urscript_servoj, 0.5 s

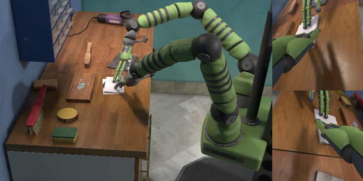R joints 5 51 40 79 -21 55 -58, 648 21 872, 0 -6 -100, -3 100 -6, 32, tips 63 122 85, 27 163 112, 5 174 118. L joints 47 6 43 127 -4 21 -41, 502 268 871, -5 4 -100, -83 56 6, 31, tips 63 -122 85, 27 -162 112, 4 -174 118. Torso joints 321. Camera -196 1643 1921, 37 -76 -54, -89 -45 2
servoj([0.0832, 0.8866, 0.6974, 1.3737, -0.3589, 0.9649, -1.0130]) # right
rq_move(187) # right
set_thumb([0.063, 0.122, 0.085]) # right
set_index([0.027, 0.163, 0.112]) # right
set_middle([0.005, 0.174, 0.118]) # right
servoj([0.8208, 0.1035, 0.7508, 2.2236, -0.0690, 0.3670, -0.7145]) # left
rq_move(187) # left
set_thumb([0.063, -0.122, 0.085]) # left
set_index([0.027, -0.162, 0.112]) # left
set_middle([0.004, -0.174, 0.118]) # left
set_torso([0.321])

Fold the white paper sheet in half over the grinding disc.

servoj([0.0575, 0.9015, 0.6849, 1.3446, -0.3691, 0.9776, -1.0011]) # right
rq_move(189) # right
set_middle([0.005, 0.172, 0.120]) # right
servoj([0.8249, 0.1020, 0.7459, 2.2194, -0.0715, 0.3828, -0.7187]) # left
rq_move(189) # left
set_middle([0.004, -0.171, 0.122]) # left
